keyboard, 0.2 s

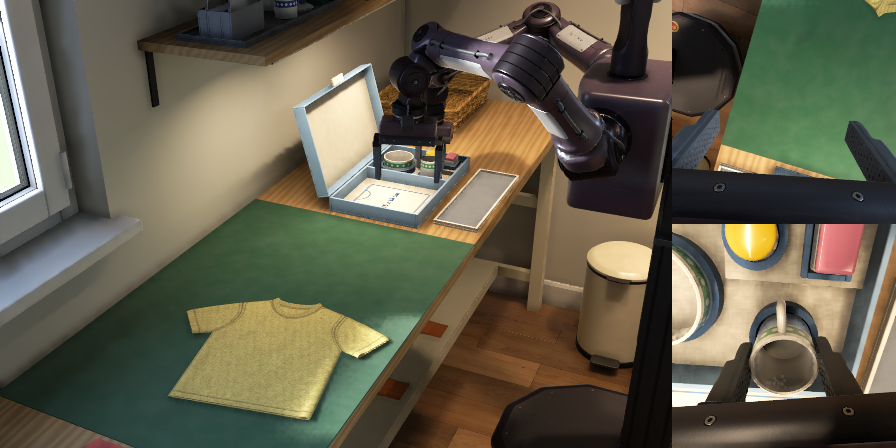R 237 899 2069, 0 100 0, 95 0 -30, 52. L 130 692 1542, 0 100 0, -98 0 19, 110. Base. Camera 954, -1 46 89, 100 2 0

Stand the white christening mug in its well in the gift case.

R> f5 w1 k1 x4
